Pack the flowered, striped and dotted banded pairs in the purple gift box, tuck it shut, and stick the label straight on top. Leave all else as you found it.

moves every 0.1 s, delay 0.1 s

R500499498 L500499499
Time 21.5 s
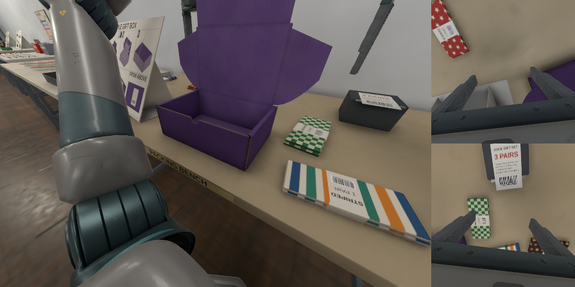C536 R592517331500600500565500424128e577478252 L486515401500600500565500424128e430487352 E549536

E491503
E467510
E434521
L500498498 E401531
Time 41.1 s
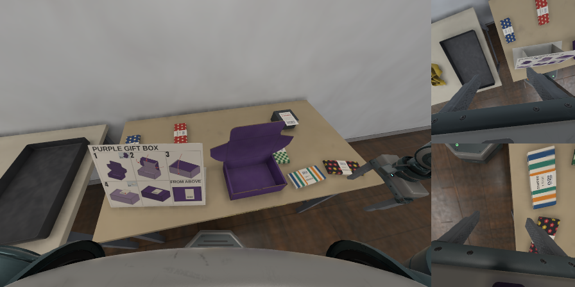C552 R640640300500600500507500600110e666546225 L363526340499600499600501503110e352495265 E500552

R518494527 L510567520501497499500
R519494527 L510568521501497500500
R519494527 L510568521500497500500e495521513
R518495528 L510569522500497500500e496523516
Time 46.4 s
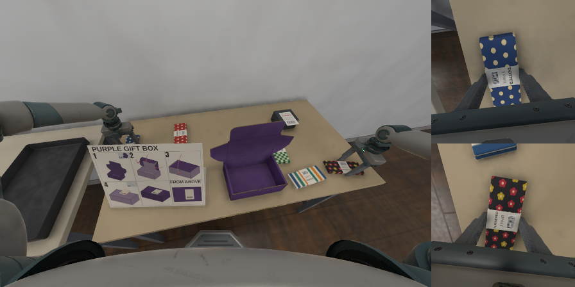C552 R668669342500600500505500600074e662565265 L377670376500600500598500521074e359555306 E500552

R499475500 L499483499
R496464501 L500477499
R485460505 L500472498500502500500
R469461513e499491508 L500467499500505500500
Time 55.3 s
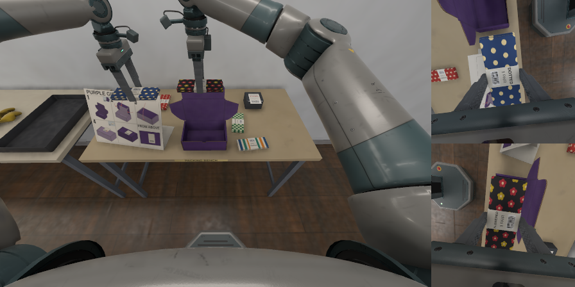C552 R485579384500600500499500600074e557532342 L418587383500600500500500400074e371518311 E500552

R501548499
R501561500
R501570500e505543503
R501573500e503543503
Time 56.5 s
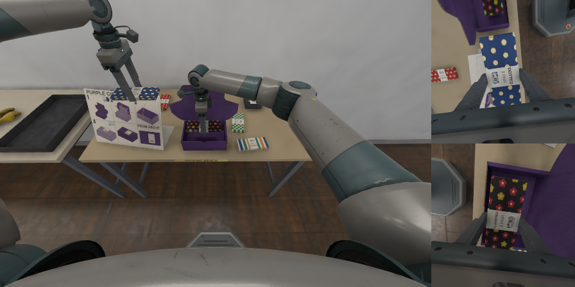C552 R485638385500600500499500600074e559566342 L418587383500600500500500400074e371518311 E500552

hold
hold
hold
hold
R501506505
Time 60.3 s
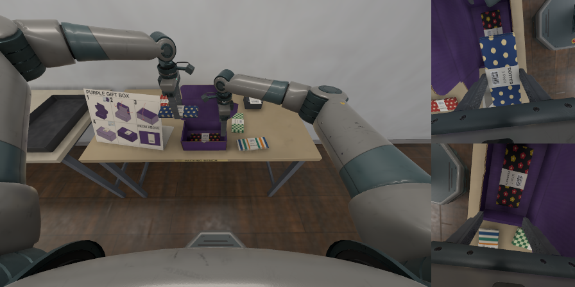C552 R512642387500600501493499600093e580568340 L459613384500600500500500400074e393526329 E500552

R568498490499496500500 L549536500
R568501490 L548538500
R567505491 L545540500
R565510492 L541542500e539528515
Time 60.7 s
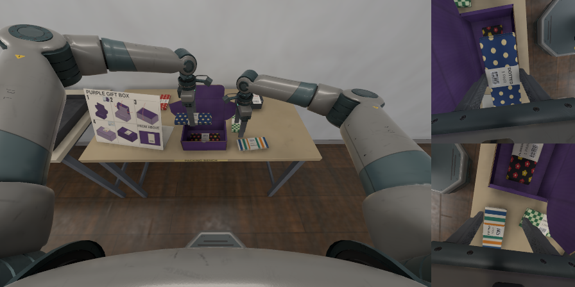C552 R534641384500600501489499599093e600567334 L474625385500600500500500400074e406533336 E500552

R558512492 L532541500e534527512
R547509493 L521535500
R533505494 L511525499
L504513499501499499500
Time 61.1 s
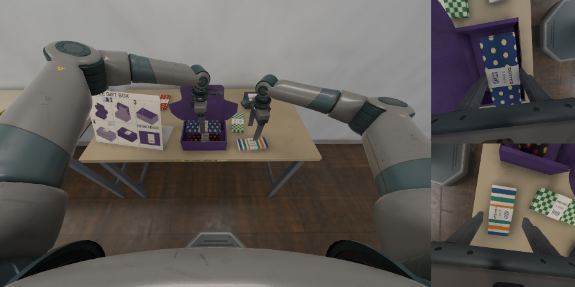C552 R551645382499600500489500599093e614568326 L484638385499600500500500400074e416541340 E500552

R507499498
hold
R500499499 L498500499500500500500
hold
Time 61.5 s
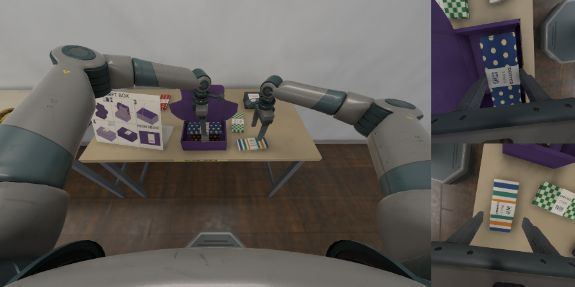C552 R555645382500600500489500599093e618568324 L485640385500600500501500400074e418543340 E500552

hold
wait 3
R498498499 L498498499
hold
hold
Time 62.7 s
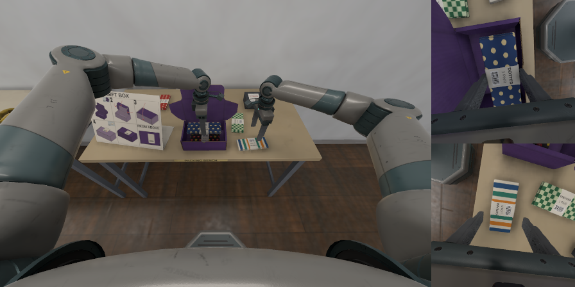C552 R554645382500600500489500599093e617568325 L484640385500600500501500400074e417543340 E500552

R500523499 L499521511
R500537499501499500500 L499535512
R500546499 L499545511e516533503
R499549499 L499549506e515534502
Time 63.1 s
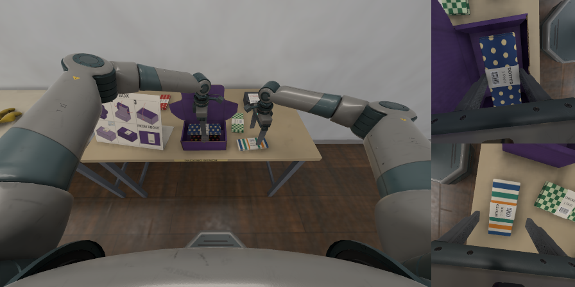C552 R554653382500600500488500599110e617571325 L484648389500600500501500400074e419548341 E500552

R499546499 L500546503e515531501
R499536498 L499537500
R500525498 L499526500
R500514499 L499515499
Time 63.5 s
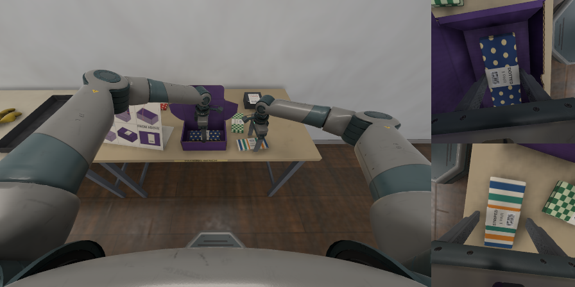C552 R554668382500600500488499599110e614579324 L484663390500600500501500400074e423558341 E500552

hold
R499501499
hold
hold
R499499499500500500463 L500499498500500500519
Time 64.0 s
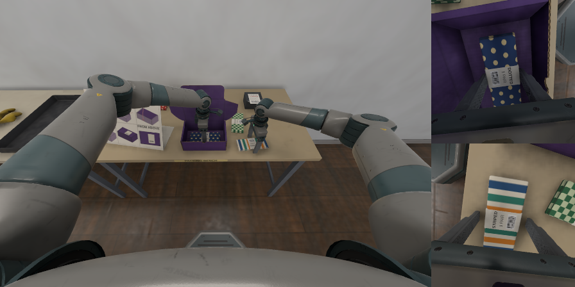C552 R554670382500600501488499599110e613581323 L484665390500600500501500400074e424561341 E500552

hold
hold
hold
L499499499
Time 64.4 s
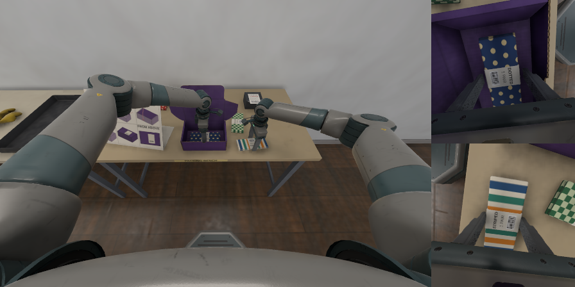C552 R554670382500600501488499599077e613581324 L484665390500600500501500400093e424561341 E500552

hold
R500494499 L499493499
R500487499 L499483499
R500477499 L499469499
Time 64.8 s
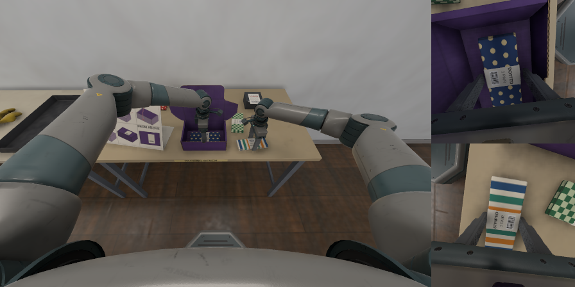C552 R554670382500600501488499599074e613581323 L484665390500600500501500400093e424561341 E500552

R499468499 L499455499
R494459500 L492449498e486470499
R484452501500501499500e498489504 L477452496e475469496
R472447503500502499500e484476516 L459462493e461474491
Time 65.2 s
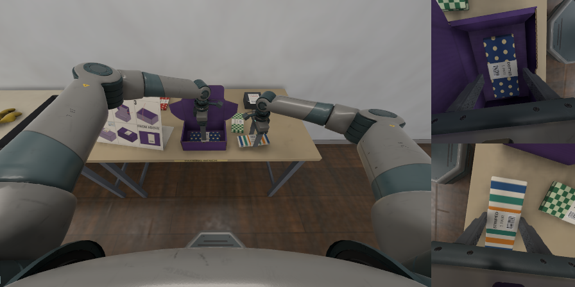C552 R554660382500600501488499599074e615576324 L483651390500600500501500400093e421553341 E500552

R462447503499503499500e475473520 L443473490e450480485
R454452503499503500500e468473523 L433480487e443485481
R446462501499503500500 L429483484e440486477
R441474500500503500500 L429481481e441486474
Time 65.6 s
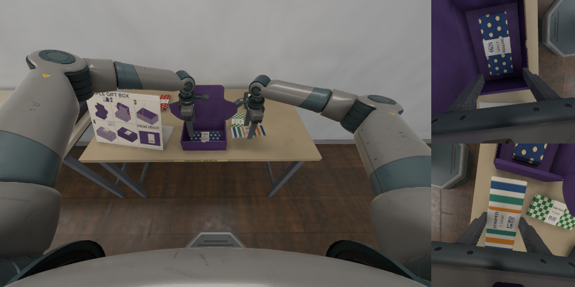C552 R542644383500600500491500600074e610569329 L466642387500600501501501400093e406545337 E500552

R437484499500503500500 L432477479
R435492500500503500500 L438469477
R434497500500503500500 L446458475
R433500501501503500500 L455448479e461474470
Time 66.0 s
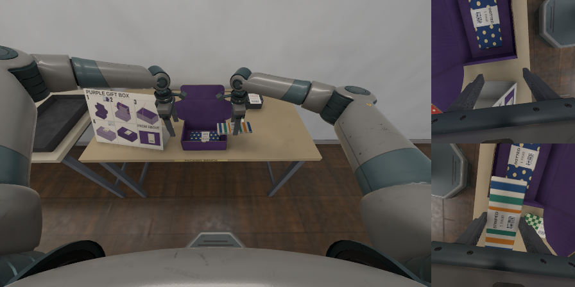C552 R522638384500600500494500600074e595566336 L444634381500600501501501400093e386539328 E500552

R433502501501503500500 L463440487e471472474
R434502501501503501500 L463440498e479474478
R436503502 L457446509e483480481
R442502502500502501500 L455458514e486486484
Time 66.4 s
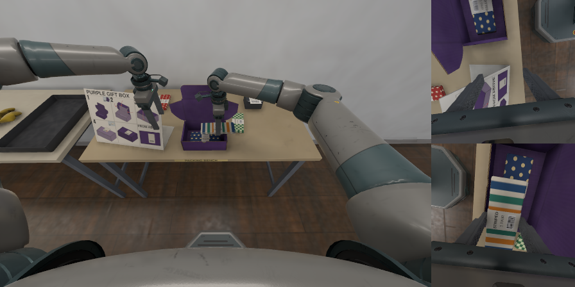C552 R501639385500600500498500600074e576567341 L431616378500600501501501400093e374530318 E500552

R453501502 L457471514
R467500501 L468483510
R483499500501500500500 L482491505
hold
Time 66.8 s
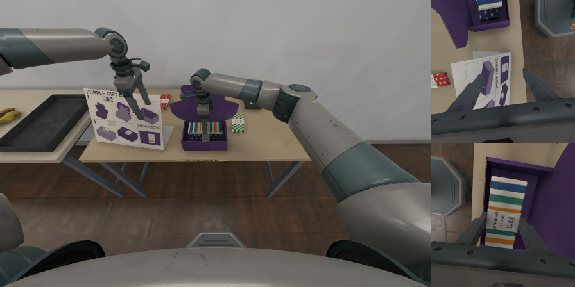C552 R486640385500600500499500600074e560568342 L418608382501600500501500400093e370527313 E500552

hold
hold
hold
hold
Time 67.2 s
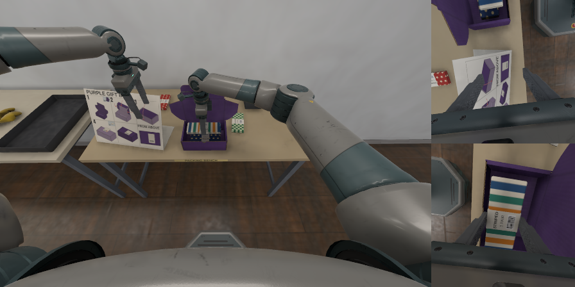C552 R485640386500600500499500600074e558568342 L417607382500600500501500400093e369527312 E500552

hold
R502499499 L502499499
R503499499
hold
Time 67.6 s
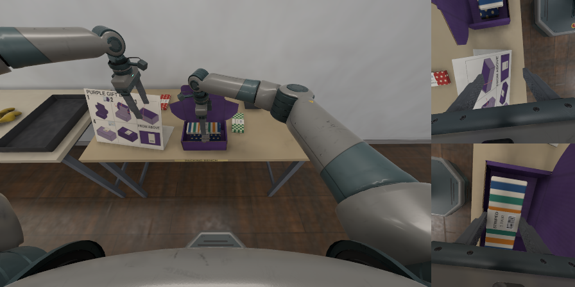C552 R485640386500600501499499600074e558568342 L417607382500600500501500400093e369527312 E500552

L502499499
hold
hold
R501507504
R500516509
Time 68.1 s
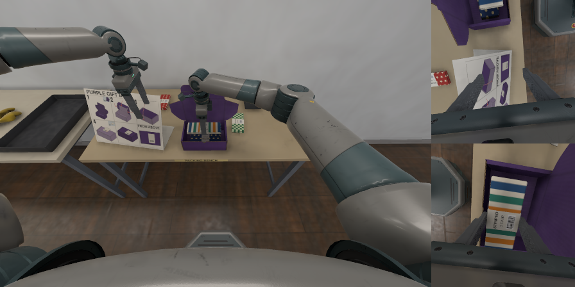C552 R485640386500600500499500600074e559568342 L417607382500600500501500400093e369527313 E500552

R500529511
R500538511
R501541507e485520495
R501537503
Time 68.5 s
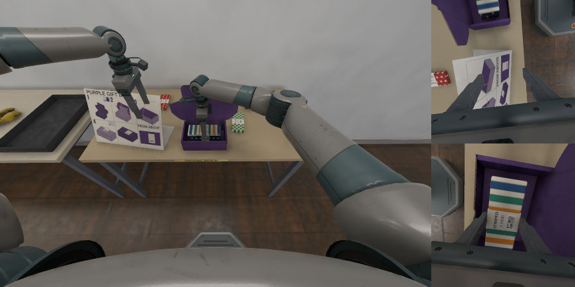C552 R485650389500600500499500600074e555572341 L417607382500600500501500400093e370527313 E500552

R501529501
R501520500
R501512499
hold
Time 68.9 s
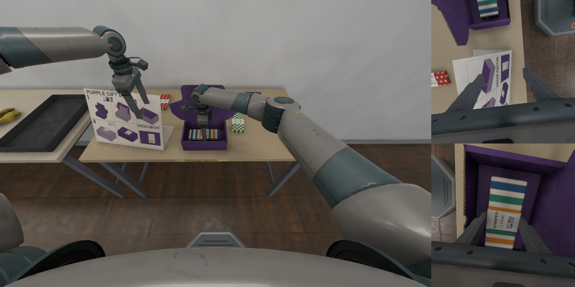C552 R485659390500600500499500600074e552577339 L417607382500600500501500400093e369527312 E500552

hold
hold
hold
R501498498500500500519 L501498499500500500460
L501498499500500500460
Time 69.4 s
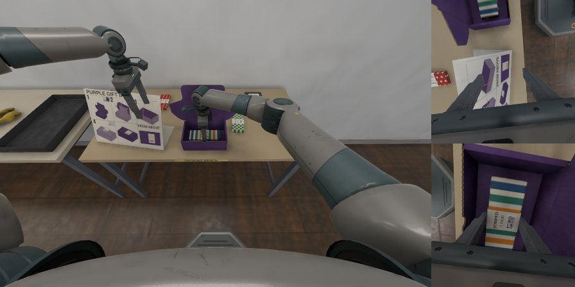C552 R485661390500600500499500600074e552578339 L417607382500600500501500400093e370527313 E500552

L501499499500500500460
R501499499 L501499498500500500477
hold
hold
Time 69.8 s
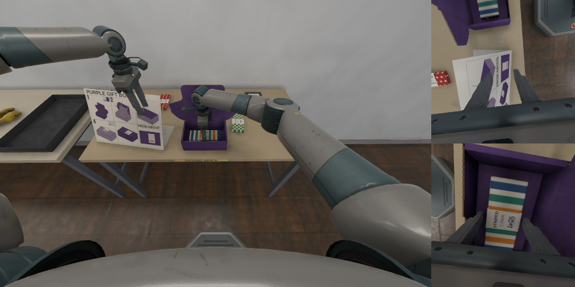C552 R485660390500600500499500600093e552578339 L417607383500600500501500400040e370527313 E500552

R501494499 L503498500
R501484499 L507498502
R501470499 L513498504
R501457499 L519497507
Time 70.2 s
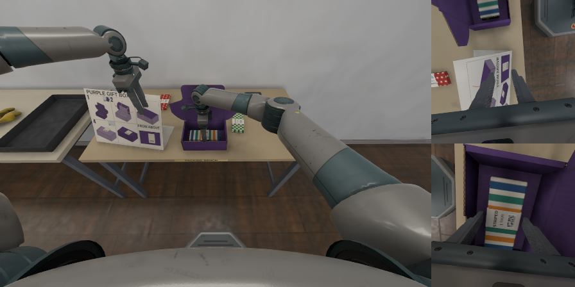C552 R485658390500600500499500600093e552577339 L418607383500600500501500400040e370527313 E500552

R509449496 L525496510
R523446492e530471506 L529495512
R537447489 L532494514
R546447487 L533494515
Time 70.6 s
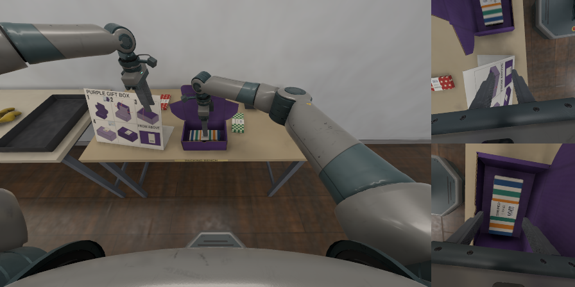C552 R488643389500600501499499600093e558570341 L426606386500600500501500400040e375526317 E500552

R550447488 L533494517e531497520
R551447491 L531494520
R551447496499500500500 L528495523
R550447501 L525498526
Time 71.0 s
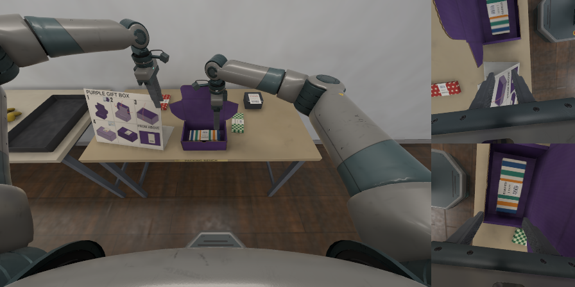C552 R503626386500600501499499600093e575561342 L435605393500600500501500400040e384525323 E500552

R547450512 L521503528
R544454525e516472498 L516507529
R537466540e498477501 L512509528
R527481552e479484505 L508510526
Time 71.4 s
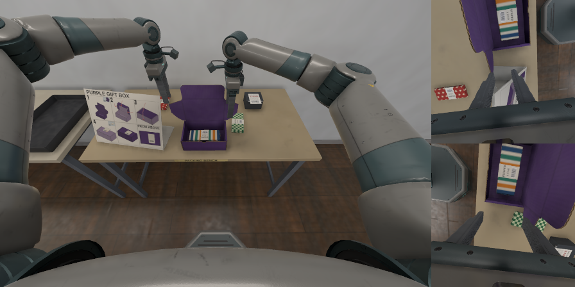C552 R518611391500600500499500600093e586553340 L442606402500600499501499400040e394527330 E500552

R518495554e468493506 L505510520
R512504547 L503508515
R508507533 L502505509
R505506518
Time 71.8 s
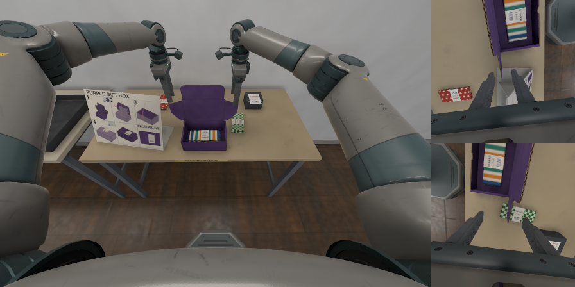C552 R524609407499600499499501600093e579549341 L443610409500600499501499400040e402531334 E500552

R503503507
hold
hold
hold
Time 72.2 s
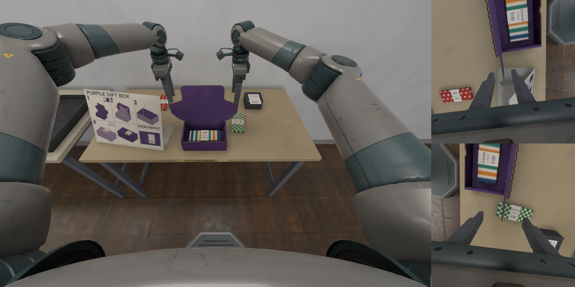C552 R525610411500600500499500600093e576549342 L444610410500600500501500400040e403532335 E500552

hold
L500499499
R500499498
R500499498
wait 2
R500509499500500500460 L500508499
R499518499499500500460 L500518499
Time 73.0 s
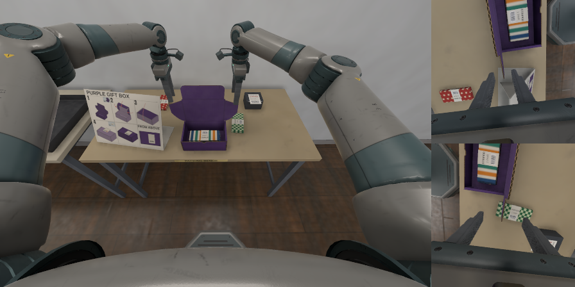C552 R525610411500600500499500600093e576549342 L444610410500600500501500400040e403532334 E500552

R499528498499500500462 L500528499
R500531499 L501532499
R501529498 L501530498
R501524498 L501524498
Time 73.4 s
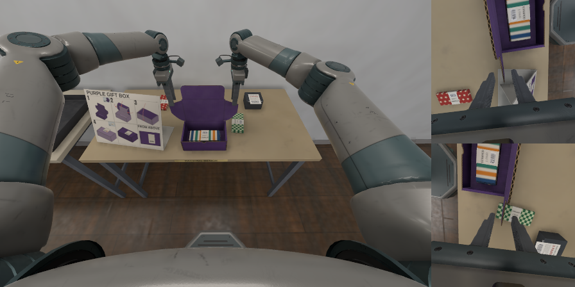C552 R524618411500600499499501600040e575553342 L444618410500600500501500400040e403536335 E500552

R501514498 L501514498
L500506498
hold
hold
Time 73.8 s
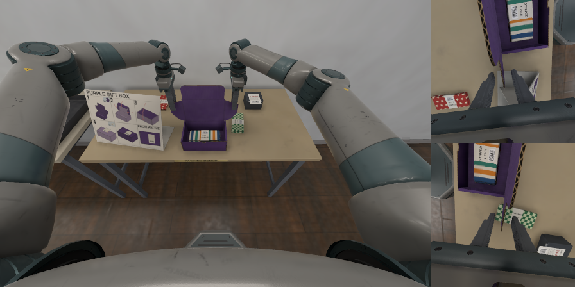C552 R525624411500600499499501600040e575557342 L444624410500600500501500400040e403540336 E500552

R500499498
hold
R500499498500500500460 L501499499500500500460
Le507501502
hold
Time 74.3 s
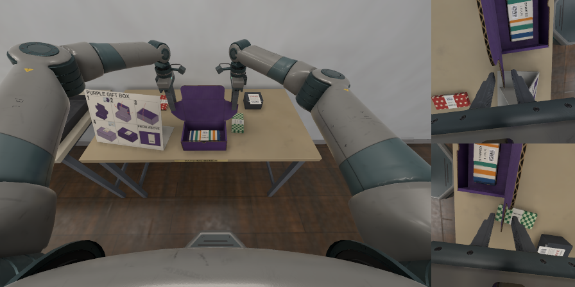C552 R524624411500600499499501600035e575557342 L444624410500600500501500400026e403540336 E500552

hold
R501498497500503500500e497498500 L501499497500497500500
R501498495500508500500e499498500 L501499495500493500500
R500498493500513500500e501499499 L501499492500487500500
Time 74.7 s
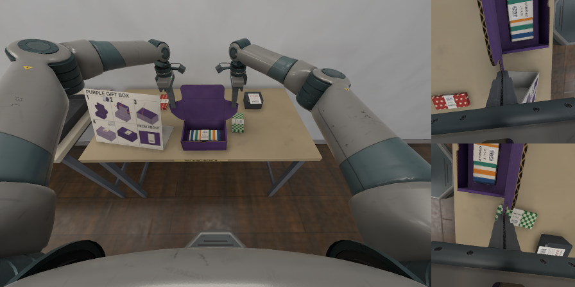C552 R524623411500600499499501600002e575557342 L444624410500600500502500400002e403539336 E500552

R499499490500519500500e501502500 L501498490500482500500
R499499489500522500500e502502500 L502498489500478500500
R498499488500524501500 L503498488500476500500
R498499487500525500500 L504499488500475500500
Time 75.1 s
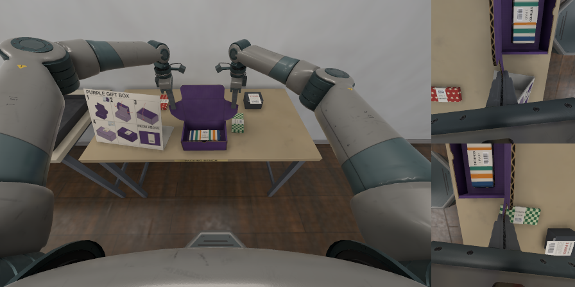C552 R524624409500600500517500599002e577557341 L444624407500600500519500402002e401538335 E500552

R497498487500526500500 L505499488500474500500
R496499488500526500500 L505499488500474500500
R495499488500526500500 L506499488500474500500e501494499
R494499489500525501500 L507499488500474500500
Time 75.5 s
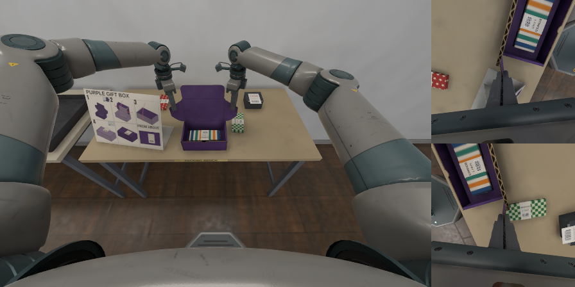C552 R523623405500600500544500590002e580557341 L445624404500600500546500411002e399536334 E500552

R493499489500525501500 L507499489501475500500
R493499489501525501500 L508499489501475500500
R492499489501526501500 L509499489501475499500
R492499489501525501500e498501501 L509499490501475499500
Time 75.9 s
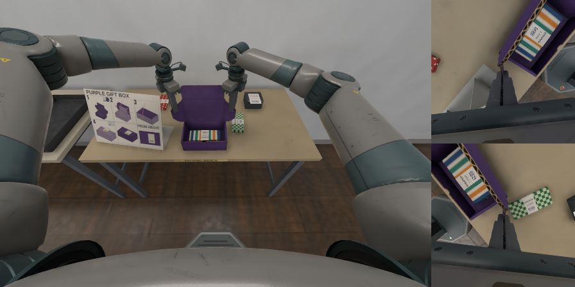C552 R521624402500600501567499574002e582558340 L447624401500600501569501427002e398533333 E500552

R491499490502525501500 L510499490502475499500
R491500490502525501500 L510500491502475499500
R490500491503525501500 L511500491503475499500e504495501
R490501491503525502500 L511501491503475499500e505494501
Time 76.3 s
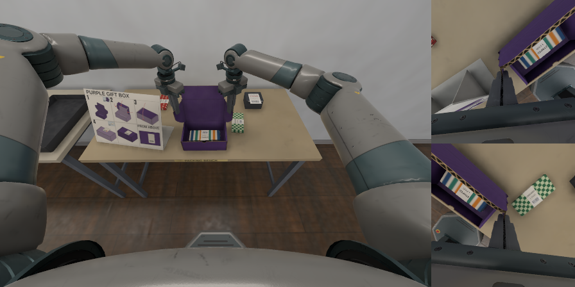C552 R519624399500600503585498552002e583559340 L450624398500600504586502450002e398532332 E500552

R490500491503525502500 L511501491503475498500e504495501
R490501491504525502500 L512501492504475498500e504496501
R489501492505524502500 L512501492505475498500e503495500
R489502491507523503500 L512503491507476497500e501494499
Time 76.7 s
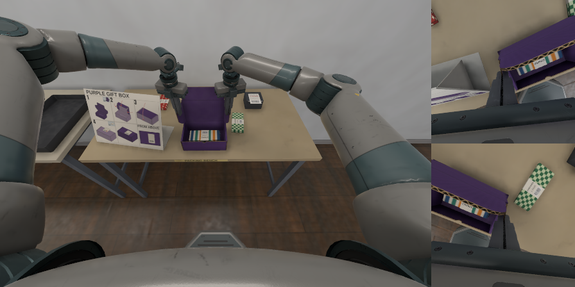C552 R515624397500600507597498526002e583560340 L453625396500600507597502476002e398529332 E500552

R490503490509522503500 L511504490509478497500
R492506488513518503500 L509507488513482497500
R494510485517512503500 L506510484517488498500e486502494
R497514482521507502500 L504514481521494498500e481509493
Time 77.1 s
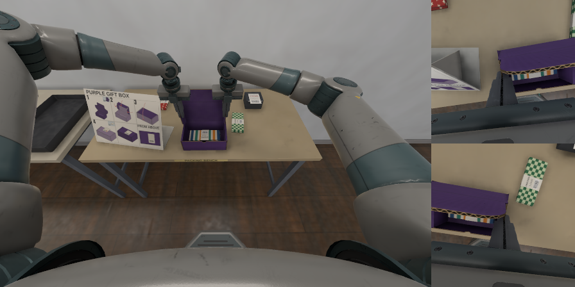C552 R512626394500599517600500501002e586562339 L456626394500599517600500502002e397525330 E500552

R498516481523503501500 L502516480523497499500e478516493
R500517481524501501500 L502518481524499499500e483521496
R500519482524499500500 L501519483524500500500
R501519484523498500500 L502519485523502500500
